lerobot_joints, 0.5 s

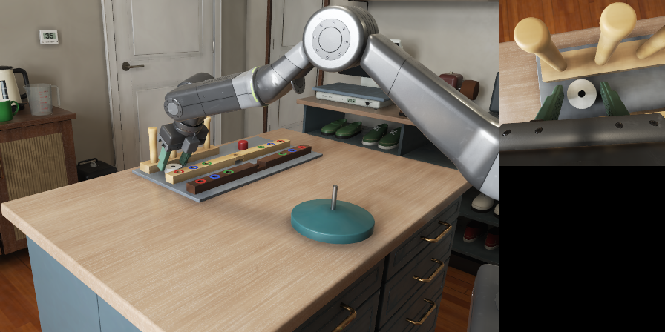R joints 1 68 38 -11 45 -158, 875 -106 32, 48 -15 -86, -30 -95 0, 54. Torso joints 487. Base. Camera 205 718 397, 45 -83 -33, -87 -49 3
{"j1.pos": 1.3, "j2.pos": 68.0, "j3.pos": 38.4, "j4.pos": -10.9, "j5.pos": 45.3, "j6.pos": -158.0, "grip.pos": 50, "t1.pos": 487.2, "forward.pos": 0.0, "left.pos": 0.0, "turn_left.pos": 0.0}

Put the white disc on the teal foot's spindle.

{"j1.pos": 1.3, "j2.pos": 68.4, "j3.pos": 38.1, "j4.pos": -10.6, "j5.pos": 45.4, "j6.pos": -158.1, "grip.pos": 13, "t1.pos": 487.2, "forward.pos": 0.0, "left.pos": 0.0, "turn_left.pos": 0.0}
